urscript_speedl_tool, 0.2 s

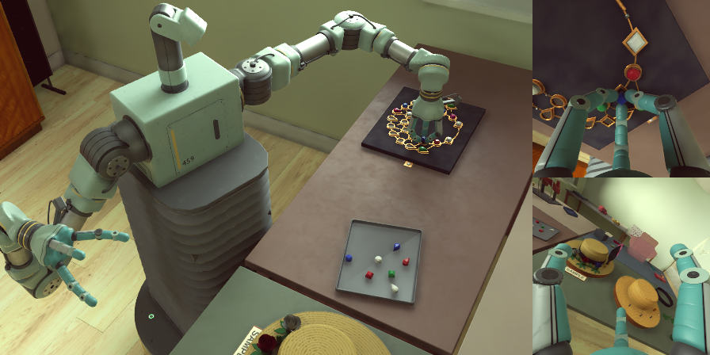R -387 928 765, 90 7 -44, -44 -5 -90, 142, tips 0 -82 147, 71 41 147, -71 41 147. L 408 1182 1421, 0 100 0, 69 0 -72, 14, tips 0 15 146, 12 -7 146, -14 -7 146. Base. Camera 1222, -4 68 73, 100 6 0

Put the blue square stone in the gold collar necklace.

speedl(in_tool([0.000, 0.000, 0.000, 0.00, 0.00, 0.00]), a=5) # right
rq_move(0) # right
set_thumb([0.000, 0.000, 0.000]) # right
set_index([0.000, 0.000, 0.000]) # right
set_middle([0.000, 0.000, 0.000]) # right
speedl(in_tool([0.002, -0.001, 0.014, 0.00, 0.00, 0.00]), a=5) # left
rq_move(254) # left
set_thumb([0.000, 0.000, 0.000]) # left
set_index([0.000, 0.000, 0.000]) # left
set_middle([0.000, 0.000, 0.000]) # left
set_base([0.000, 0.000, 0.00])
